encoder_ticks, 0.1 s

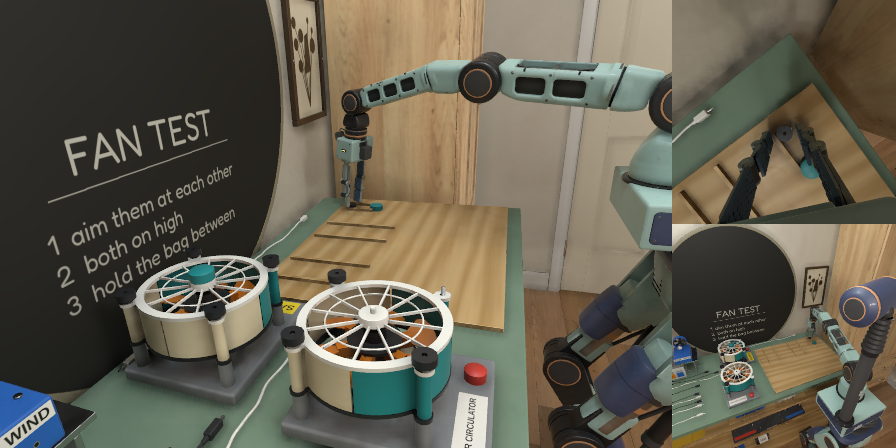R joints 13 77 -13 28 12 68 3, 741 -214 45, 12 -5 -99, -37 -93 0, 42. Torso joints 354. Base. Camera 324 972 442, 35 -87 -36, -94 -35 -6
2201,2925,1905,2365,2186,2821,2078,42,354,0,0,2048

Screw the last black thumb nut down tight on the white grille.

2201,2927,1906,2367,2186,2818,2078,42,354,0,0,2048
